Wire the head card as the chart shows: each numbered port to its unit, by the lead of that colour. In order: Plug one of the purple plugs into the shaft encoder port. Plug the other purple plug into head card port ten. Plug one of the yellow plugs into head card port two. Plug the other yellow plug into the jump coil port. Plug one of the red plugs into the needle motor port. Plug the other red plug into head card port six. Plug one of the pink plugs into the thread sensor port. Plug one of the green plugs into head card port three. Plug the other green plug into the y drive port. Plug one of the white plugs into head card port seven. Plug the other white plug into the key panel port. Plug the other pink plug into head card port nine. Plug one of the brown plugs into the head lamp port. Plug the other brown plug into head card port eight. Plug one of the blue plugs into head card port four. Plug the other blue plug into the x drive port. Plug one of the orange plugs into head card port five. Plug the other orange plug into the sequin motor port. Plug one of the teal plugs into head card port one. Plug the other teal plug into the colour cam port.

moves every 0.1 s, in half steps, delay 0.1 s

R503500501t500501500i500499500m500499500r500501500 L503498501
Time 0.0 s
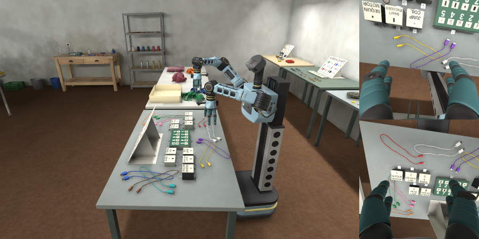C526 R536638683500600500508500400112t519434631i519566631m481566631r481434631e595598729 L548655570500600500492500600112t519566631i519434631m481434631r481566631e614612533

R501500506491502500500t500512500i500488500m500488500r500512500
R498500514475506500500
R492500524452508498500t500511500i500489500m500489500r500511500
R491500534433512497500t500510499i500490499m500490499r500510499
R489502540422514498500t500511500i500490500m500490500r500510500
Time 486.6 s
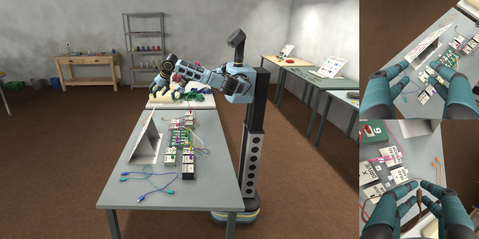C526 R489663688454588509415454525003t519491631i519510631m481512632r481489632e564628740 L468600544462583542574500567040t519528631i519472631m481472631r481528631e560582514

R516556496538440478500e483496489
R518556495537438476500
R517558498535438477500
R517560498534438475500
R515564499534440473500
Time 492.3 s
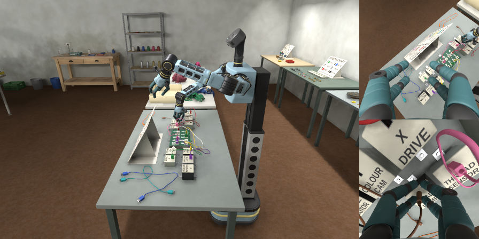C526 R497709686492599509426500433003t519491631i519510631m481511632r481489631e558635729 L468600544463583542574500567040t519528631i519472631m481472631r481528631e560582514

R504506500t500493500i500506500m500469478r500530479
Rt500484500i500515500m500479483r500521483
Rm500482484r500518484
Rm500484487r500516487
Rm500486490r500514490
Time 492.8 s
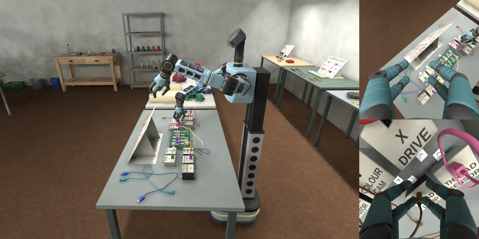C526 R497710686493599508426500433029t519477631i519522631m481512628r481488628e558636729 L468600544462583542574500567040t519528631i519472631m481472631r481528631e561582514

Rm500488492r500512492
Rm500490494r500510494
Rm500492496r500507496
Rm500494497r500505498
Rm500496499r500503499
Rm500498500r500501500
Rm500500501r500499501
Rm500502501r500496502
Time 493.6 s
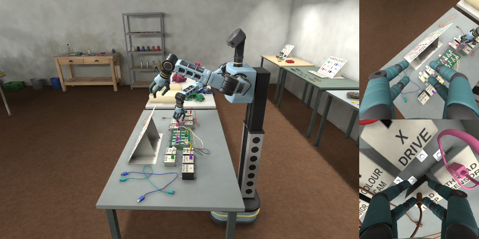C526 R497710686493599508426500433034t519475631i519525631m481514627r481487627e558636729 L468600544462583542574500567040t519528631i519472631m481472631r481528631e561582514

Rm500504502r500495502
Rm500506502r500492503
Rm500508503r500491503
Rm500508502
hold
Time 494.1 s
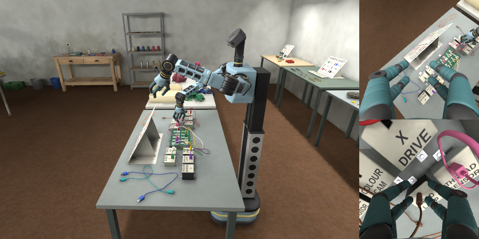C526 R497710686493599508426500433034t519475631i519525631m481520630r481478630e558636729 L468600544462583542574500567040t519528631i519472631m481472631r481528631e561582514

hold
R503470501
R501438502r500499500
R498396505500498504500
R493372513497498508500
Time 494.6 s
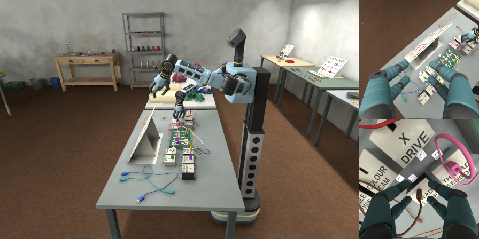C526 R497704686493599508426500433034t519475631i519525631m481524631r481475631e558635730 L468600544463583542574500567040t519528631i519472631m481472631r481528631e561582514

R476380533491510521500
R462406552479524529500
R453442561466542534500
R452468559458554531500
R454484554451562528500
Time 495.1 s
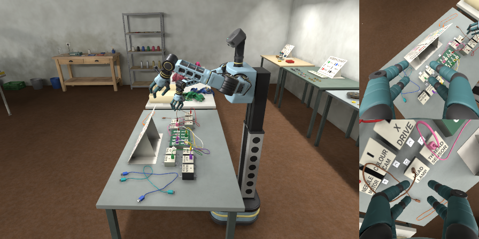C526 R490685693477597498419480445034t519475631i519525631m481525631r481475631e563627739 L468600544463583542574500567040t519528631i519472631m481472631r481528631e561582514

R454490551449564522500
R456492550446564522500e541492526
R457494552445564520500
R459496551443564521500
R461500550442562519500
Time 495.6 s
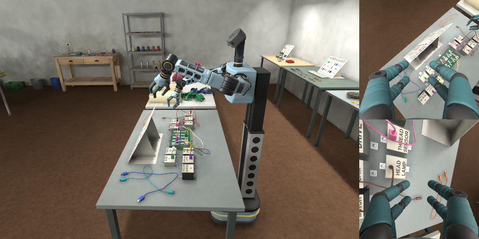C526 R480683703457588479410456497034t519475631i519525631m481525631r481475631e572626746 L468600544463583542574500567040t519528631i519472631m481472631r481528631e560582514

R464506548440562520500
R467512549440562520500
R469520548440560520500
R470526547440560518500
R474534545440560518500
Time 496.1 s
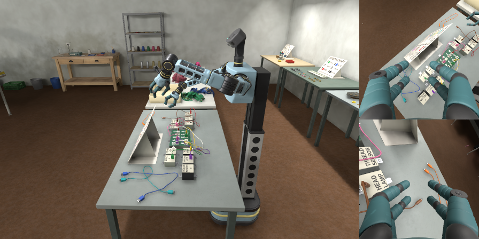C526 R472684712436570468427456552034t519475631i519525631m481525631r481475631e579627748 L468600544462583542574500567040t519528631i519472631m481472631r481528631e560582514

R477542542440560515500
R478550541440560515500
R480558540440562515500
R480568540441562517500
R477576539446562517500e501592429
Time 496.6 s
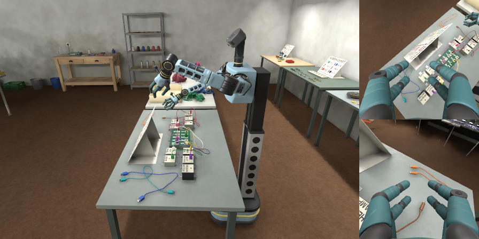C526 R466693720417549474461482590034t519475631i519525631m481525631r481475631e582636745 L468600544462583542574500567040t519528631i519472631m481472631r481528631e560582514

R477584542463552511500e492594416
R479584538479540502500e482582414
R489564526
R495538512499512498500
hold
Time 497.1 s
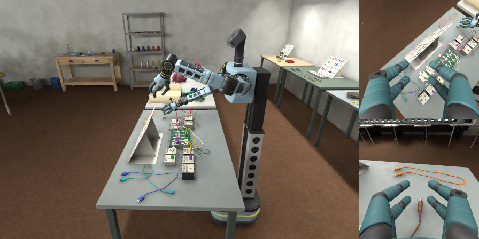C526 R461706728409541490489501599034t519475631i519525631m481525631r481475631e581651731 L468600544463583542574500567040t519528631i519472631m481472631r481528631e560582514

hold
hold
hold
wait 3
R501498497
hold
